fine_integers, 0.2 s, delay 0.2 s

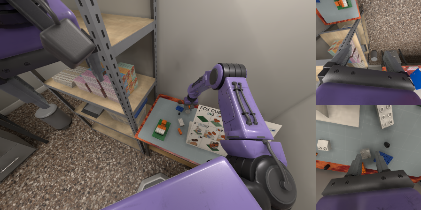R 525 -433 62, -2 1 -100, 34 94 0, 40. L 328 78 621, 26 14 -96, -45 89 1, 94. Base. Camera 122 -27 756, 59 -21 -78, -34 -94 0
52541,-43307,6161,-5358,-30753,-91,4050,32780,7811,62070,-6620,27720,1143,9400,0,0,0

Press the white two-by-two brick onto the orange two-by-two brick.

52857,-44553,4819,-5087,-31036,-51,4050,32783,7905,62057,-6625,27724,1150,9400,-9,0,0
